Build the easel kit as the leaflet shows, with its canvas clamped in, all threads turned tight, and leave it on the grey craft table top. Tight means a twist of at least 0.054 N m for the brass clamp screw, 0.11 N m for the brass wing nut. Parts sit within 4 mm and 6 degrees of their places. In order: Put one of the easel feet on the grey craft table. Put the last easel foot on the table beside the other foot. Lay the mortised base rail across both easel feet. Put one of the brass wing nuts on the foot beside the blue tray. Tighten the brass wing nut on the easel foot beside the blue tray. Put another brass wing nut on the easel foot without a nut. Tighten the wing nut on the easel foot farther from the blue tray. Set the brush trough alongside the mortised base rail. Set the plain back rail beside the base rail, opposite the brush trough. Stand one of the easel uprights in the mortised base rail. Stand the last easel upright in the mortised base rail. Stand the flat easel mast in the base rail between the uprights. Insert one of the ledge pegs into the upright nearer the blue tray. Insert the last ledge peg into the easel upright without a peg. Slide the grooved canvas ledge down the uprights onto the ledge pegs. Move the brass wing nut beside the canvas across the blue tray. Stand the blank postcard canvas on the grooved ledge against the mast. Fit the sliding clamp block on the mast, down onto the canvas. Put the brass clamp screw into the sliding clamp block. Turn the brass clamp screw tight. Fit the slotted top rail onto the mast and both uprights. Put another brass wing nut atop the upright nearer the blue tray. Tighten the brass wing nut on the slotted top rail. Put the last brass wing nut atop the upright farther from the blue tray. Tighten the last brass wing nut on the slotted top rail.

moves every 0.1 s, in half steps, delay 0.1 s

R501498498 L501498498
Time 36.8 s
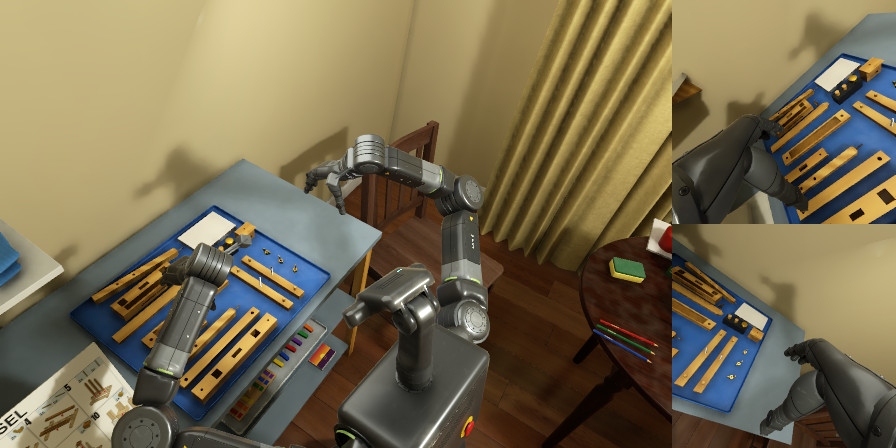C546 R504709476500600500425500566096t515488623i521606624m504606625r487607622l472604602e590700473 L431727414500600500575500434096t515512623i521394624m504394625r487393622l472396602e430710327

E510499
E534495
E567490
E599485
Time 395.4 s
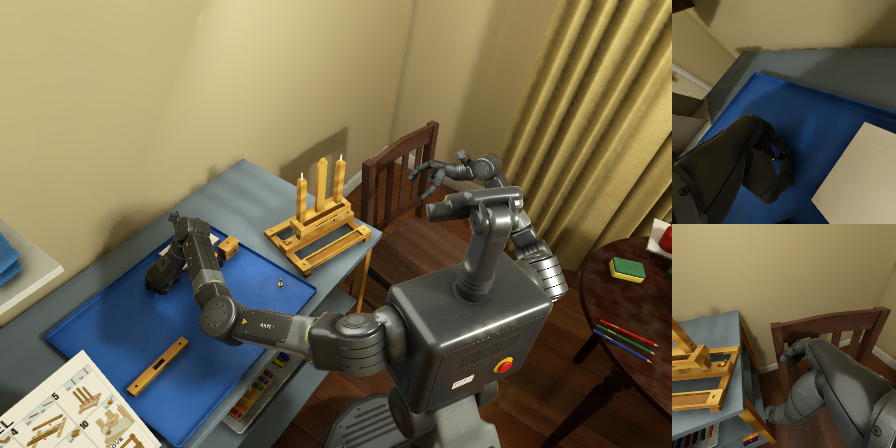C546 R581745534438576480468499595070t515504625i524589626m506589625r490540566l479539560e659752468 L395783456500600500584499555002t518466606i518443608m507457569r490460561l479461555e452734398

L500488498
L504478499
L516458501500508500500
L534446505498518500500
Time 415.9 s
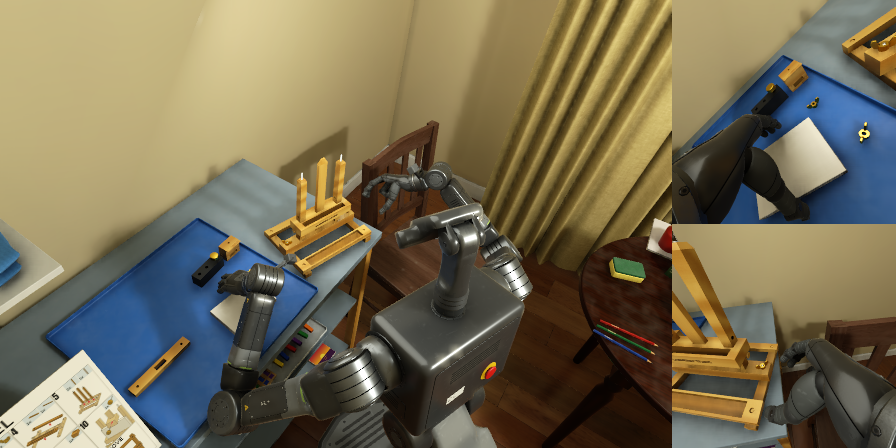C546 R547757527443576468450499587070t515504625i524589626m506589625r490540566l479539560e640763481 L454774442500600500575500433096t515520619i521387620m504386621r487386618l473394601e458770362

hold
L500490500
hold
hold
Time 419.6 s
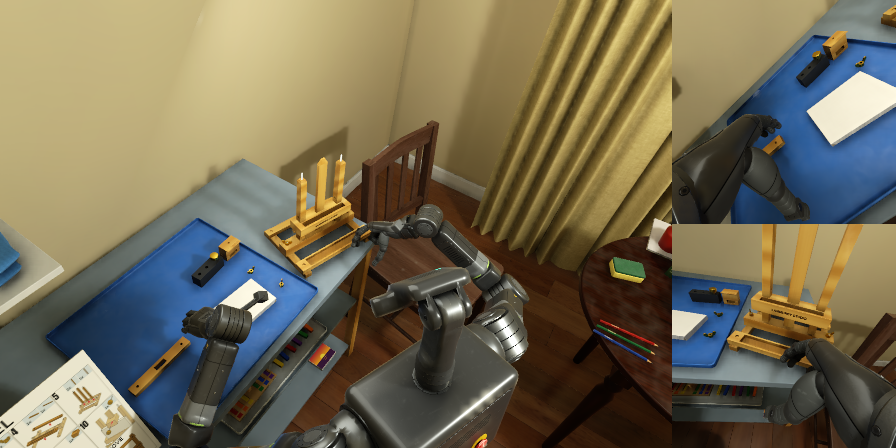C546 R537763479462588473440498580070t515504625i524589626m506589625r490540566l479539560e632761442 L440762404500600500575500434096t515520619i521387620m504386621r487386618l473394601e437761329

Lt500499501i501501501m500500501
Lt500497502i501503502m501502502r500516503l499499499
Lt500495503i502506503m502504503r500547496l501528508
Lt500494503i502506503m502506503r502567469l505560495
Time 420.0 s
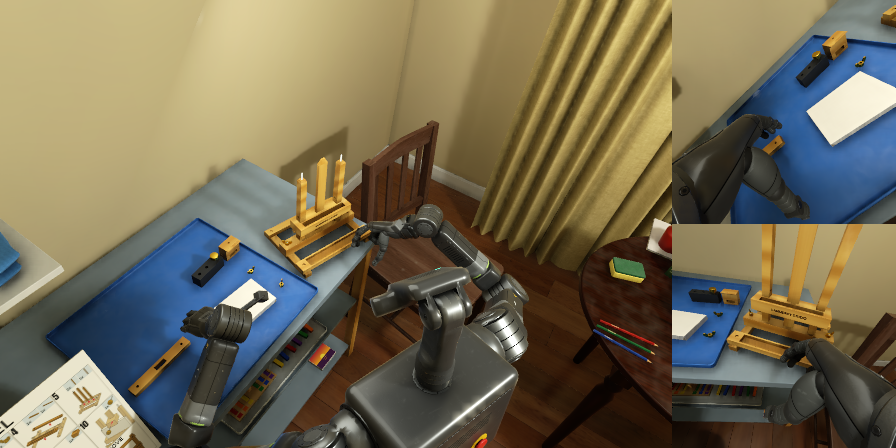C546 R537763479462588473440498580070t515504625i524589626m506589625r490540566l479539560e632761442 L440762404500600500575500434096t515518620i522388622m504387622r487397620l472393601e437761329

Lt500495502m502505502r503553452l507564466
Li501502501r502524460l505537455
Lr501505481l501508469
Ll500500490
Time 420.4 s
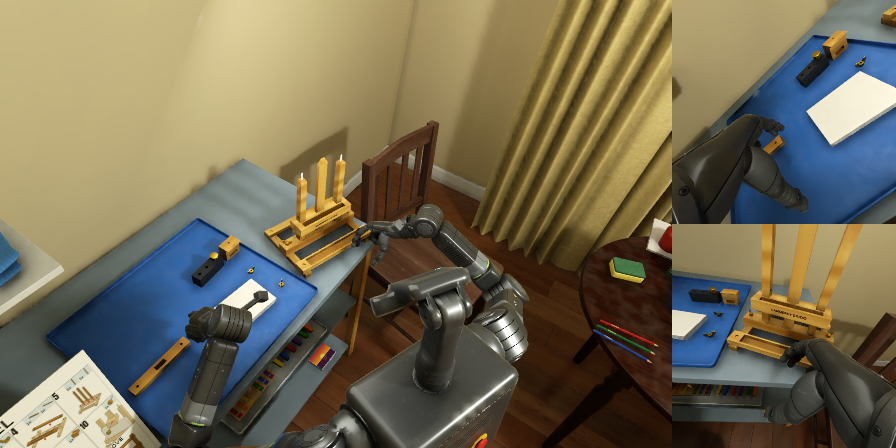C546 R537763479462588473440498580070t515504625i524589626m506589625r490540566l479539560e632761441 L440762404500600500575500434096t515512623i524394624m507393625r490460573l479462568e437761329

Ri500499500m500498500 L499498497t500493502i500502501m500503501r500499494l500500495
R487498495t500504500i500496500m500495500 L473504497511496489500t500490501i500505501m500506500r500499495e491494464
R472498490501500498500 L442510499524490478500t500491501m500506500e490494431
R443500481504498495500t500504500i500496500m500495500 L442518524527488477500t500495500i500506500m500505500e500506454
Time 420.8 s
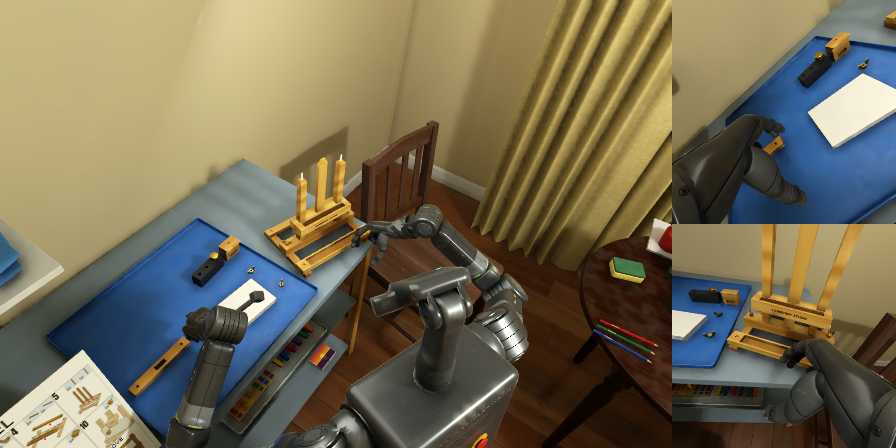C546 R536763478462588473440498580066t515506625i524587626m506586625r490540566l479539560e631761442 L437762405505600505576500435092t515504624i524398625m507397625r490460567l478461560e437761327

R418500472505498493500t500504500i500496500m500495500 L470526557521490485500t500495500i500506500m500506500
R401502467506498492500t500504500i500496500m500495500 L496528583515490491500t500495500i500505500m500506500
R397500466508498492500t500504500i500496500m500495500 L504522588511490494500t500495500i500506500m500505500
R394500462509496493500t500504500i500495500m500495500 L504510562t500494500i500506500m500505500
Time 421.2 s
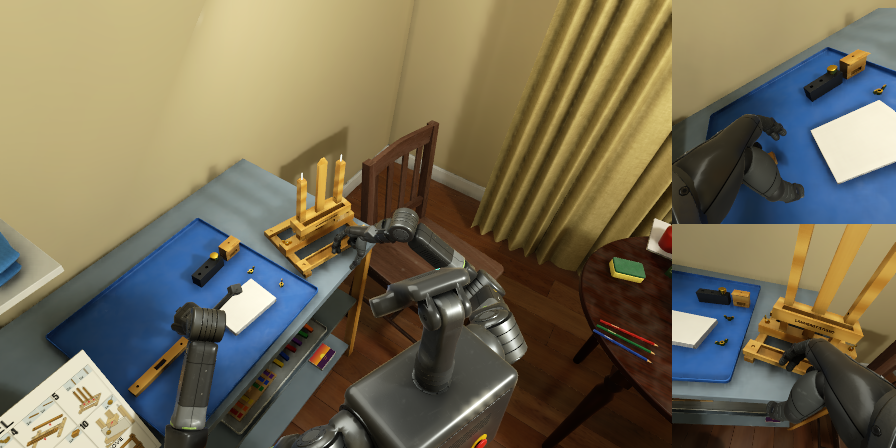C546 R519764473467591475438499579056t515511625i524582626m506580625r490540566l479539560e617763446 L431768417515597519581499441079t515498624i524405625m507404625r490460566l478461560e438763325

R392500457509496493500t500504500i500495500m500495500 L504502528t500494500i500506500m500505500
R393502460508494492500t500504500i500495500m500495500 Lt500495500i500506500m500505500
R393504462508492492500t500504500i500494500m500495500 Lt500496500i500506500m500505500
R393508470506492492500t500504500i500494500m500495500 Lt500496500i500505500m500505500
